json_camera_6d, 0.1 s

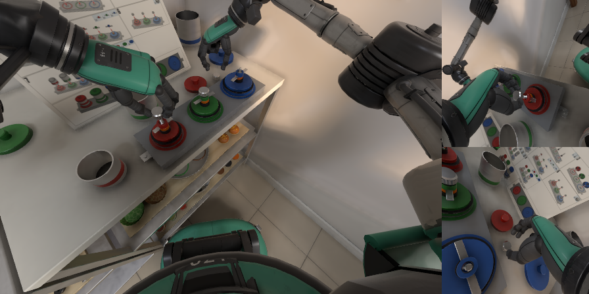R -19 -278 503, -4 50 87, -100 -6 -2, 37, tips 15 21 125, 24 73 125, 7 73 125, -10 40 66, -21 39 60. L -135 -75 310, -6 30 95, -98 14 -11, 20, tips 15 -30 124, 23 -65 125, 7 -65 125, -10 -43 56, -22 -41 51. Base. Camera 350, 4 -49 -87
{"right": {"position": [-0.019, -0.278, 0.503], "rotation": [-0.040, 0.865, -0.500, -0.998, -0.057, -0.019], "gripper": 0.037, "thumb": [0.015, 0.021, 0.125], "index": [0.024, 0.073, 0.125], "middle": [0.007, 0.073, 0.125], "ring": [-0.010, 0.040, 0.066], "little": [-0.021, 0.039, 0.060]}, "left": {"position": [-0.135, -0.075, 0.310], "rotation": [0.163, 0.945, -0.284, -0.985, 0.139, -0.105], "gripper": 0.020, "thumb": [0.015, -0.030, 0.124], "index": [0.023, -0.065, 0.125], "middle": [0.007, -0.065, 0.125], "ring": [-0.010, -0.043, 0.056], "little": [-0.022, -0.041, 0.051]}, "base": [0.000, 0.000, 0.000]}

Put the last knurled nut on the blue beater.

{"right": {"position": [-0.019, -0.278, 0.503], "rotation": [-0.040, 0.865, -0.500, -0.998, -0.056, -0.018], "gripper": 0.037, "thumb": [0.015, 0.021, 0.125], "index": [0.024, 0.072, 0.125], "middle": [0.007, 0.073, 0.125], "ring": [-0.010, 0.040, 0.066], "little": [-0.021, 0.039, 0.060]}, "left": {"position": [-0.136, -0.074, 0.312], "rotation": [0.166, 0.936, -0.310, -0.985, 0.141, -0.102], "gripper": 0.005, "thumb": [0.015, -0.040, 0.122], "index": [0.023, -0.060, 0.124], "middle": [0.007, -0.059, 0.123], "ring": [-0.010, -0.043, 0.056], "little": [-0.021, -0.041, 0.051]}, "base": [0.000, 0.000, 0.000]}
